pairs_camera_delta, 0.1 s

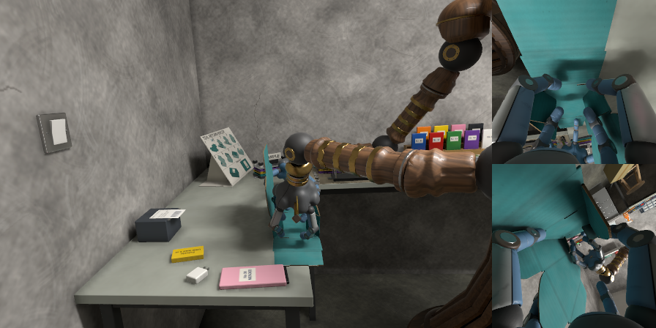R 171 97 1137, -13 55 -83, 13 -82 -56, 151, tips 0 -83 179, 89 -1 179, 0 88 179, -89 -1 179. L 142 186 935, 2 80 60, -79 38 -48, 70, tips 0 45 179, 45 0 179, 0 -45 179, -44 -2 178. Base. Camera 1236, -8 -97 -21

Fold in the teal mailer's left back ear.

R: position x=+0 y=+13 z=+3 rotation rx=-0.8 ry=+0.4 rz=-0.8 grip=+44 thumb thumb_x=+0 thumb_y=-46 thumb_z=-13 index index_x=-3 index_y=+0 index_z=+1 middle middle_x=+0 middle_y=+0 middle_z=+0 ring ring_x=+0 ring_y=+0 ring_z=+0 | L: position x=-1 y=-1 z=+11 rotation rx=-0.1 ry=+0.4 rz=-0.6 grip=+2 thumb thumb_x=+0 thumb_y=-1 thumb_z=+1 index index_x=+0 index_y=+0 index_z=+0 middle middle_x=-1 middle_y=-2 middle_z=+1 ring ring_x=-3 ring_y=-1 ring_z=+1 | base forward=+0 left=+0 turn_left=+0.0
